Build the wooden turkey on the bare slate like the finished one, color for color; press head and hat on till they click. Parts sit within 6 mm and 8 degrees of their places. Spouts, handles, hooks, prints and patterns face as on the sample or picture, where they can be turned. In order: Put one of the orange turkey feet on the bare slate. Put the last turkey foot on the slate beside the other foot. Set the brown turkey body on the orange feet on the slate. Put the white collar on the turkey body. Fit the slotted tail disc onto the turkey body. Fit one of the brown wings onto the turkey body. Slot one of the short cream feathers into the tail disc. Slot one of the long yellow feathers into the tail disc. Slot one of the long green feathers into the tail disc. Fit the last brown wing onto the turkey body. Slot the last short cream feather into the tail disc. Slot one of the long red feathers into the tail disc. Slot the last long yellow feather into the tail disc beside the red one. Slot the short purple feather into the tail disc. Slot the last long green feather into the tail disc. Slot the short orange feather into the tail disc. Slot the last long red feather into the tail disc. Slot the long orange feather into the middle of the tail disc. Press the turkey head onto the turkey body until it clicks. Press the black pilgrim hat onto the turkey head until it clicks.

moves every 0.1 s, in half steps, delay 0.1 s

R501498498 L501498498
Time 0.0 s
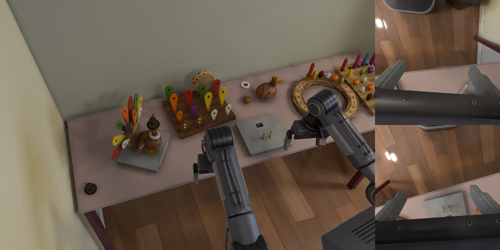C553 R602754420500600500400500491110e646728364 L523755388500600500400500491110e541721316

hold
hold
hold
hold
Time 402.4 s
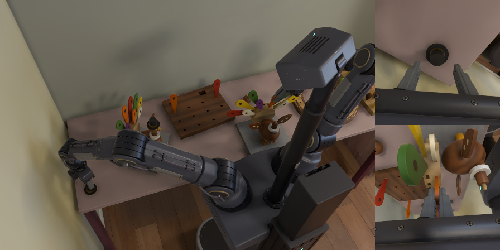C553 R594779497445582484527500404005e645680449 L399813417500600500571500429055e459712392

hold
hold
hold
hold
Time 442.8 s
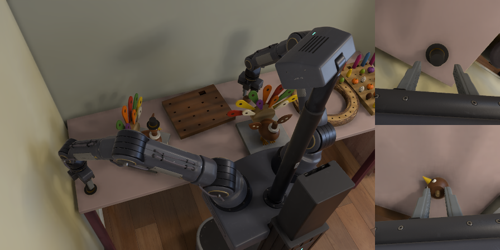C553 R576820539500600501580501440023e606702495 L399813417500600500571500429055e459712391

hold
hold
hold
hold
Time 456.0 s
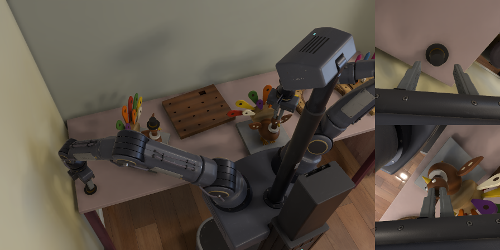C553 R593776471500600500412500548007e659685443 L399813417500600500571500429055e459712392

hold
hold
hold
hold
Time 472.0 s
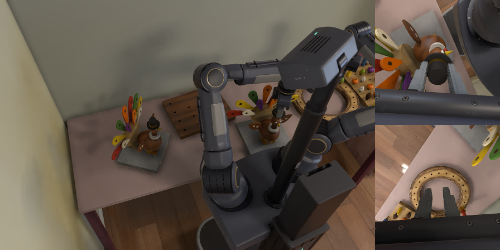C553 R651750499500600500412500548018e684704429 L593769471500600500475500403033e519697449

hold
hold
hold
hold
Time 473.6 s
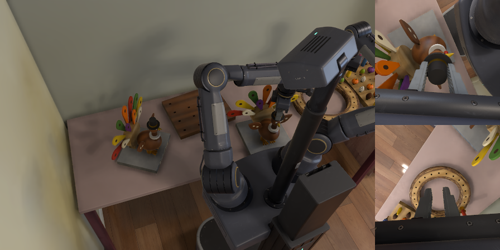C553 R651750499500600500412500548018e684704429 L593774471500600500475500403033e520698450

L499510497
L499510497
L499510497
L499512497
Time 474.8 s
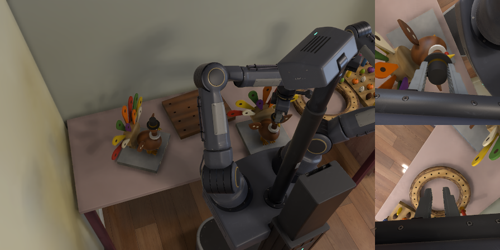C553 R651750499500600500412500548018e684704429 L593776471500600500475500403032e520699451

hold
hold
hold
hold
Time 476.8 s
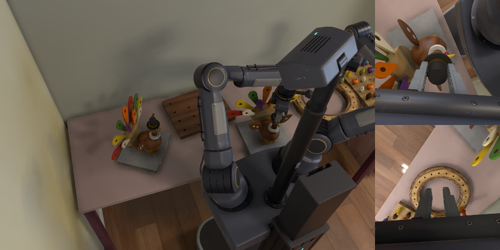C553 R651750499500600500412500548018e684704429 L593776471500600500475500403032e520699451

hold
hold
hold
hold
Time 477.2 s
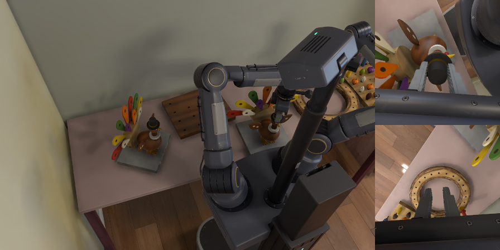C553 R651750499500600500412500548018e684704429 L593776471500600500475500403032e520699451

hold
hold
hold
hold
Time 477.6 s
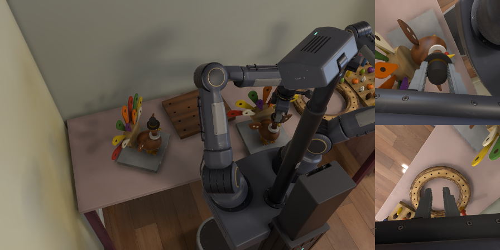C553 R651750499500600500412500548018e684704429 L593776471500600500475500403032e520699451

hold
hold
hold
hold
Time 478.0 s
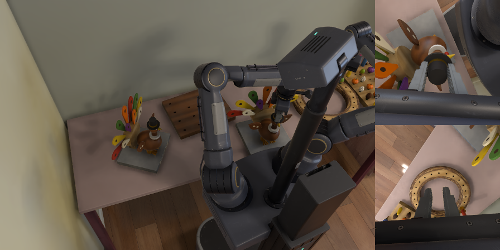C553 R651750499500600500412500548018e684704429 L593776471500600500475500403032e520699451

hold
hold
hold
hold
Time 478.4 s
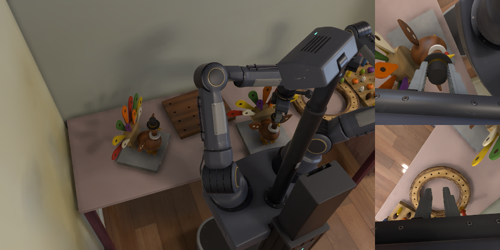C553 R651750499500600500412500548018e684704429 L593776471500600500475500403032e520699451

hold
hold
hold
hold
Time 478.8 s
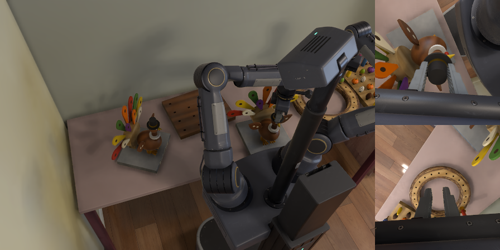C553 R651750499500600500412500548018e684704429 L593776471500600500475500403032e520699451

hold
L501500498500500500514
hold
L498500499
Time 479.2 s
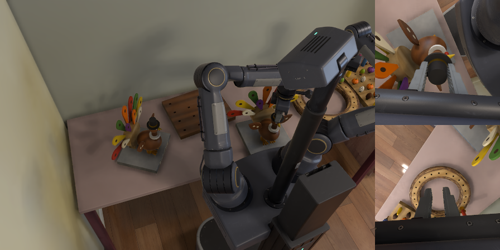C553 R651750499500600500412500548018e684704429 L593776471500600500475500403032e520699451

hold
hold
L499494497
L499484497
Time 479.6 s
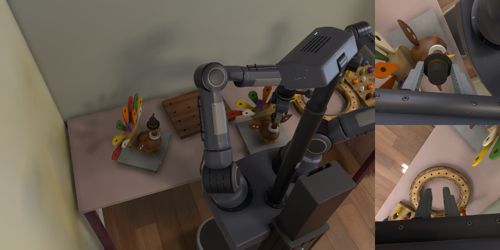C553 R651750499500600500412500548018e684704429 L593775471500600500475500403046e520699451

L499462497500502500500
L499440497
L501420498e498484482
L501406498e500484481
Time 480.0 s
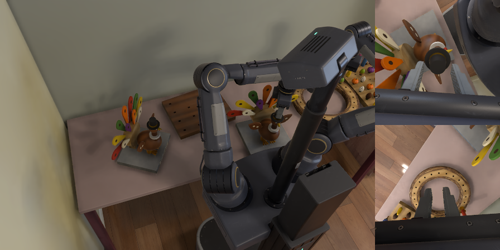C553 R651750499500600500412500548018e684704429 L593763471500600500474500403046e519696447

L499408496e505482480
L499420496e508484484
L499438497e508490488
L499460497
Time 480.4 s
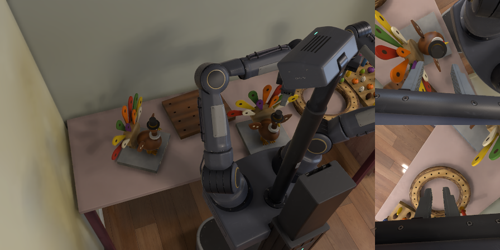C553 R651750499500600500412500548018e684704429 L593746471500600500474500403046e520692443

L499480497
hold
hold
hold
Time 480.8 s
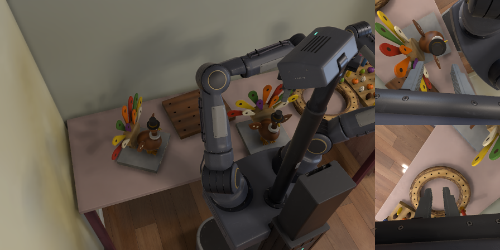C553 R651750499500600500412500548018e684704429 L593743471500600500474500403046e521692443

hold
L499498497
hold
hold
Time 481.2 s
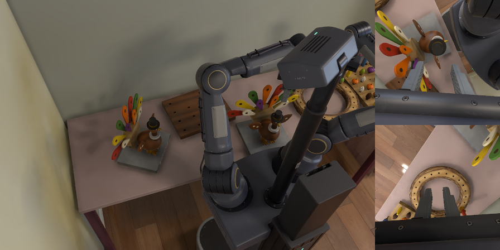C553 R651750499500600500412500548018e684704429 L593743471500600500474500403046e521692443

hold
hold
hold
hold
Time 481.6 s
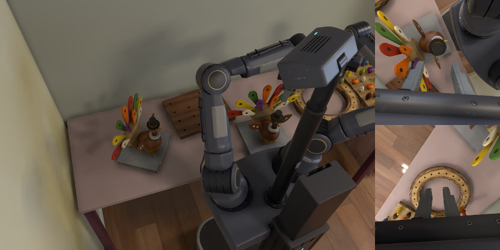C553 R651750499500600500412500548018e684704429 L594743471500600500474500403046e521692443

hold
hold
hold
hold
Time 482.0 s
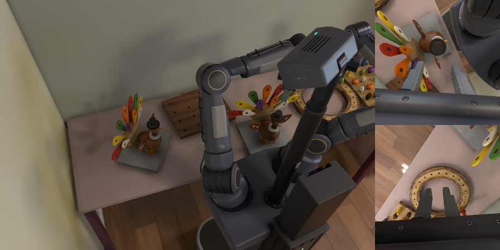C553 R651750499500600500412500548018e684704429 L594743471500600500474500403046e521692443

hold
hold
hold
hold
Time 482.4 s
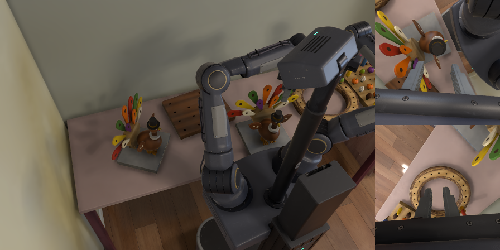C553 R651750499500600500412500548018e684704429 L594743471500600500474500403046e521692443

hold
hold
hold
hold
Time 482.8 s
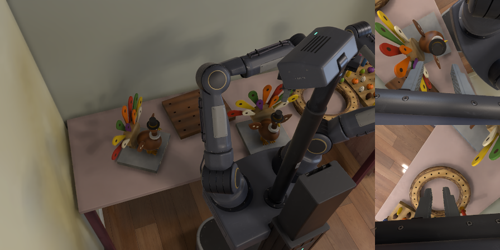C553 R651750499500600500412500548018e684704429 L594743471500600500474500403046e521692443

hold
hold
hold
hold
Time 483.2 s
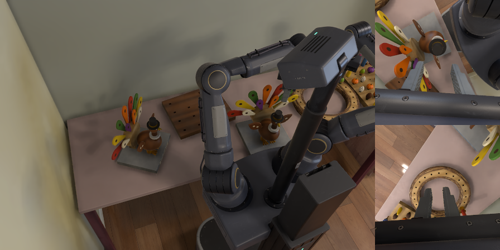C553 R651750499500600500412500548018e684704429 L594743471500600500474500403046e521692443

hold
hold
hold
hold
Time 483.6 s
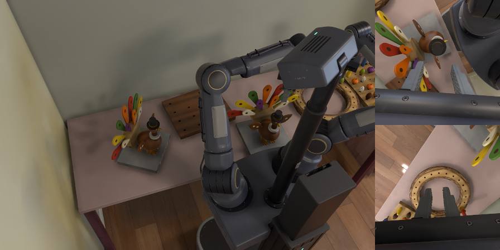C553 R651750499500600500412500548018e684704429 L594743471500600500474500403046e521692443

hold
hold
hold
hold
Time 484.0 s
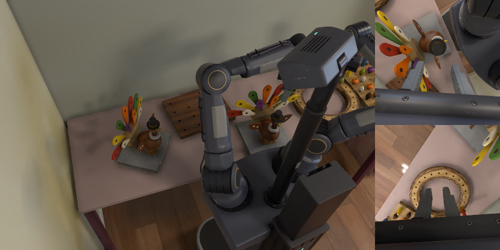C553 R651750499500600500412500548018e684704429 L594743471500600500474500403046e521692443

done
